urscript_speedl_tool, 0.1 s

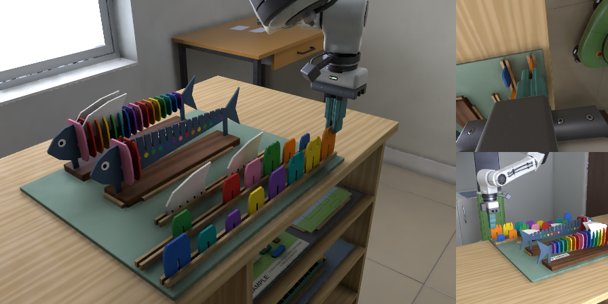R 211 375 802, 0 100 0, 76 0 -65, 3. Camera 1259, -1 48 88, 100 2 0

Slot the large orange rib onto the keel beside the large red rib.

speedl(in_tool([0.000, -0.002, -0.087, 0.00, 0.00, 0.00]), a=5)
rq_move(254)
